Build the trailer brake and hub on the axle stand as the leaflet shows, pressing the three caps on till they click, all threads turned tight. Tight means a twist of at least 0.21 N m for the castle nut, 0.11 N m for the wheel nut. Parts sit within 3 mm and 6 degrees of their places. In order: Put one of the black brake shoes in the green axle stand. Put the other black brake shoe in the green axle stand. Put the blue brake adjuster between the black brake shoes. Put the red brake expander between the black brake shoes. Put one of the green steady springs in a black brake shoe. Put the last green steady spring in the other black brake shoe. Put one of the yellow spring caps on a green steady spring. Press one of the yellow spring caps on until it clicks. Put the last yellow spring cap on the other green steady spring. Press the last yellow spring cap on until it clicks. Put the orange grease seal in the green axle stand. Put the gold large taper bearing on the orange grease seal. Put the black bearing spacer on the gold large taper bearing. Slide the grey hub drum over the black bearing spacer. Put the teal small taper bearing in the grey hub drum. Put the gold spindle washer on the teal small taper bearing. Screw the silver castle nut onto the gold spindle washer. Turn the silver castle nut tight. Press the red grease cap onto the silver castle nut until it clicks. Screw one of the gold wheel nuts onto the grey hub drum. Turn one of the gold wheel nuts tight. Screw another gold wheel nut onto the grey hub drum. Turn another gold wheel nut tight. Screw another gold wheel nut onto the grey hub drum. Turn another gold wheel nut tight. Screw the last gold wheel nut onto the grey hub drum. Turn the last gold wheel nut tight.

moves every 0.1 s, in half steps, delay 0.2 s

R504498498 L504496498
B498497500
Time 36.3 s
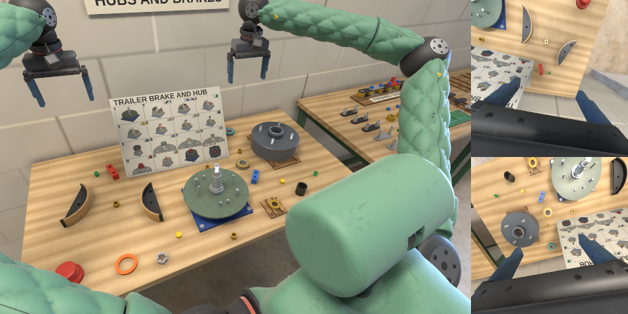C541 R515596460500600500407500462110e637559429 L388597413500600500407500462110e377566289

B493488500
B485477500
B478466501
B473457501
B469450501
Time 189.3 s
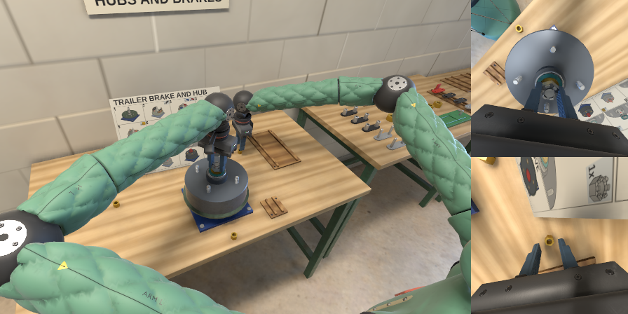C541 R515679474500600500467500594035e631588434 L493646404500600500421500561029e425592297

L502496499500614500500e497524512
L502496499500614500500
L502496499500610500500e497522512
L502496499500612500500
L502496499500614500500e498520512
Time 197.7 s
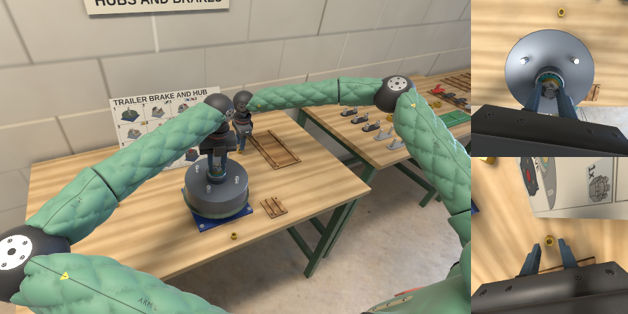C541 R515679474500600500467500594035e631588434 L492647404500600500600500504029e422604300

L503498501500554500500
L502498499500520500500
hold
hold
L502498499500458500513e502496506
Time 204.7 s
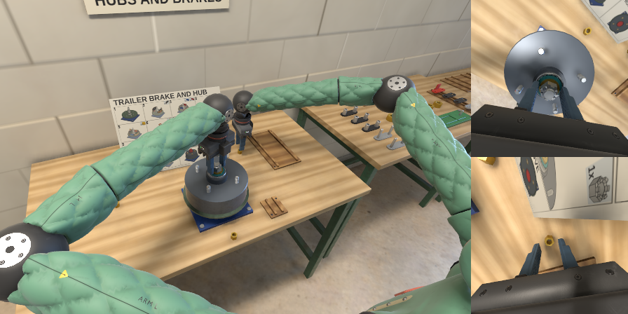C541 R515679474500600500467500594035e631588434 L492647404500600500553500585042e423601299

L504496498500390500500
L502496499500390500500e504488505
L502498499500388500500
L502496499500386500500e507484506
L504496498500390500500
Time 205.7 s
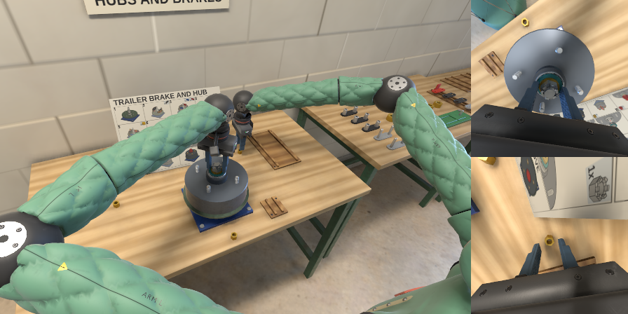C541 R515679474500600500467500594035e631588434 L492647404500600500400500509042e425591297

L504498498500390500500
L504496498500388500500e509480507
L504496498500388500500
L504496498500388500500e508484508
L504496498500388500500
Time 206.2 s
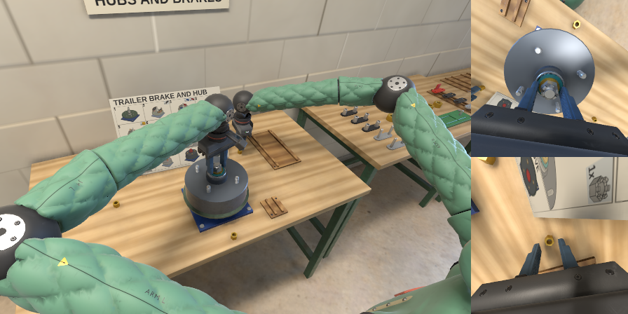C541 R515679474500600500467500594035e631588434 L492647404500600500450500414042e427585296

L502496499500390500500e509480507
L502496499500392500500
L502496499500404500460e509482507
L504498498500440500460
L504496498501476502460
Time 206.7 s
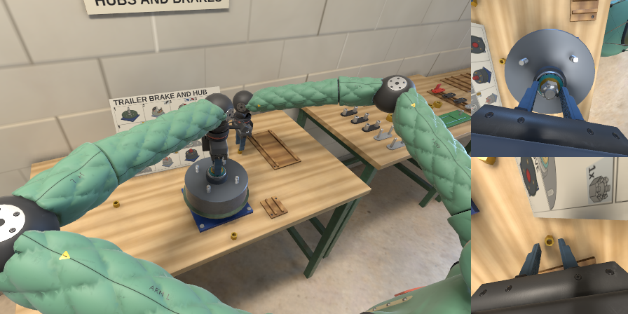C541 R515679474500600500467500594035e631588434 L492647404500600500538500408038e429580295

L503496501503496501467
hold
hold
hold
L503496501500530500500
L503496501500562500500
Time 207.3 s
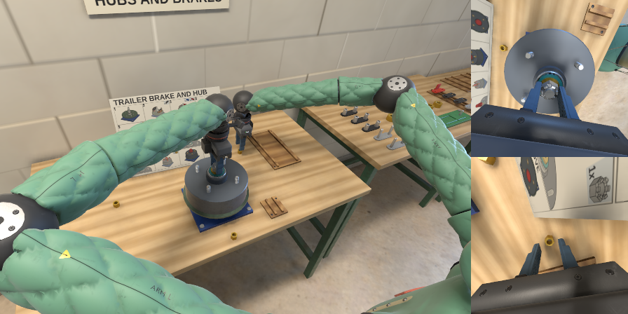C541 R515679474500600500467500594035e631588434 L492647404500600500543500410032e429579295

L503496501500590500500e493524514
L503498501500604500500
L503498501500612500500e494526516
L503498501502616499500
L504498498502616499500e491530510
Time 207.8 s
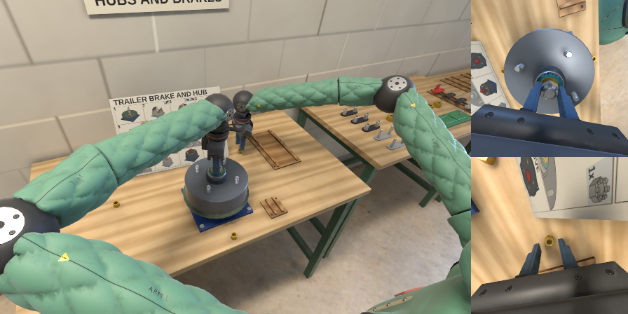C541 R515679474500600500467500594035e631588434 L492647404500600500477500403031e427584296

L504496498502616499500
L504496498502618499500e495528513
L504496498502614499500
L504496498502616499500e495526513
L502496499502614499500
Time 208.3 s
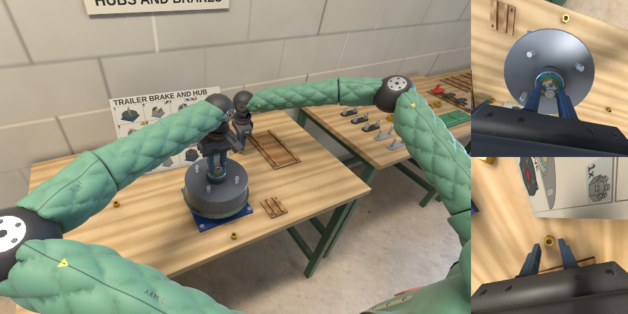C541 R515680474500600500467500594035e631588434 L492647404500600500404500473029e425590297

L502496499500614500500e495526513
L502496499500616500500e497524512
L502496499500614500500
L502496499500614500500e497524512
L500496500500614500500
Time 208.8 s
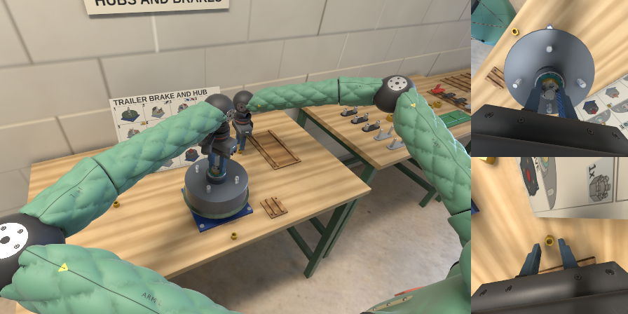C541 R515679474500600500467500594035e631588434 L493647404499600500428499570029e424595298

L500496500500614500500e497522512
L500496500500614500500
L500496500500616500500e498520512
L500496500500616500500
L500496500500614500500e498520512
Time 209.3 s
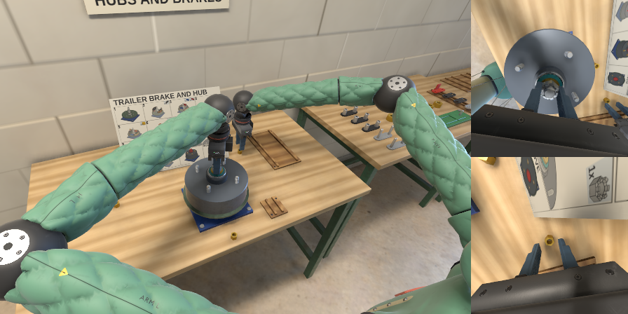C541 R515679474500600500467500594035e631588434 L493647404500600501524500597029e423600299

L501496502500614500500
L501496502500612500500e498518512
L501496502500586500500
L502498499500496500500
hold
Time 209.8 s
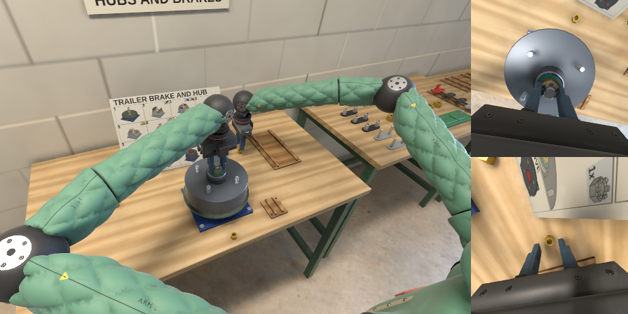C541 R515679474500600500467500594035e631588434 L493647403500600500594500533029e422604299

hold
hold
hold
L504498498500496500513
hold
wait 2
